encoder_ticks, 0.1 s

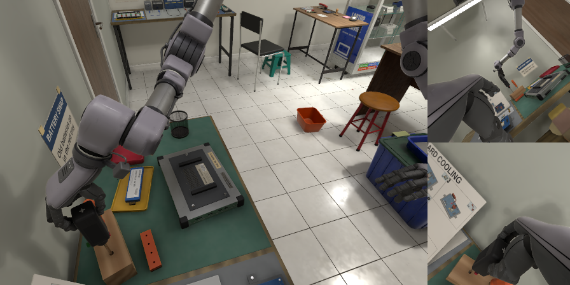R joints 24 31 62 -2 -67 57, 532 -626 249, 0 0 -100, 44 -90 0, 35, tips 14 21 124, 23 71 125, 5 72 125, -12 43 56, -28 40 51. L joints 33 8 42 85 -93 -106, 509 103 192, 0 -68 -73, 0 73 -68, 96, tips 15 12 123, 26 -105 124, 5 -106 125, -16 -106 122, -40 -102 103. Torso joints 680. Base. Camera 827 -393 688, -75 9 -66, 12 99 0
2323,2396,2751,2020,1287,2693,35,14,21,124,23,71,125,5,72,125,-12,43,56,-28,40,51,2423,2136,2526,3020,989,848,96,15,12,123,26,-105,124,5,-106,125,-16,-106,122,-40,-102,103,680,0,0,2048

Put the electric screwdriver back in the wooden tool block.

2332,2378,2684,1996,1347,2704,21,20,63,107,21,50,119,5,51,117,-12,43,56,-28,40,51,2425,2135,2522,3019,990,846,96,15,12,123,26,-105,124,5,-106,125,-16,-106,122,-40,-102,103,679,0,0,2048
